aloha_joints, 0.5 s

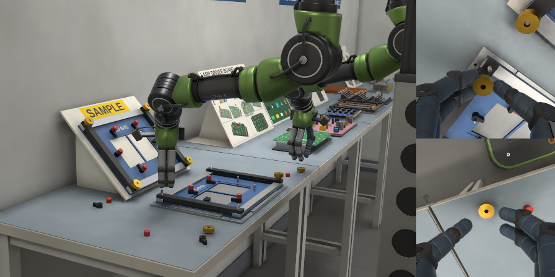R joints 8 -26 100 -40 -81 -76, 250 -315 52, 0 0 -100, 22 98 0, 33, tips 0 -25 146, 12 24 147, -12 25 147. L joints 0 -5 85 39 -63 107, 450 158 62, 0 0 -100, 50 -87 0, 18, tips 0 17 145, 12 -17 147, -12 -18 146. Torso joints 825. Base. Camera -228 1308 468, 43 -88 -22, -89 -45 3
[-0.002, -0.091, 1.480, 0.677, -1.094, 1.865, 0.14, 0.000, 0.017, 0.145, 0.012, -0.017, 0.147, -0.012, -0.018, 0.146, 0.134, -0.456, 1.741, -0.706, -1.406, -1.324, 0.26, 0.000, -0.025, 0.146, 0.012, 0.024, 0.147, -0.012, 0.025, 0.147, 0.825, 0.000, 0.000, 0.000]

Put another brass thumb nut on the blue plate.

[-0.002, -0.075, 1.461, 0.678, -1.092, 1.862, 0.02, 0.000, 0.011, 0.143, 0.012, -0.012, 0.145, -0.012, -0.014, 0.145, 0.132, -0.448, 1.713, -0.709, -1.392, -1.310, 0.26, 0.000, -0.026, 0.146, 0.012, 0.024, 0.147, -0.012, 0.024, 0.147, 0.825, 0.000, 0.000, 0.000]
